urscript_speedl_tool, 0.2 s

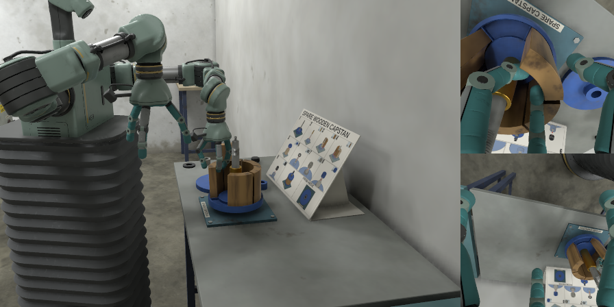R -180 272 951, 0 100 0, 12 0 99, 142, tips 0 -82 147, 71 41 147, -71 41 147. L -43 454 1301, 2 100 0, -94 2 35, 40, tips 0 46 146, 17 -9 146, -17 -10 147. Base. Camera 599, 0 30 95, 100 0 0

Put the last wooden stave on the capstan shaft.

speedl(in_tool([0.000, 0.000, 0.000, 0.00, 0.00, 0.00]), a=5) # right
rq_move(0) # right
set_thumb([0.000, 0.000, 0.000]) # right
set_index([0.000, 0.000, 0.000]) # right
set_middle([0.000, 0.000, 0.000]) # right
speedl(in_tool([0.000, 0.000, 0.000, 0.00, 0.00, 0.00]), a=5) # left
rq_move(183) # left
set_thumb([0.000, 0.000, 0.000]) # left
set_index([0.000, 0.000, 0.000]) # left
set_middle([0.002, 0.006, 0.000]) # left
set_base([0.000, 0.000, 0.00])
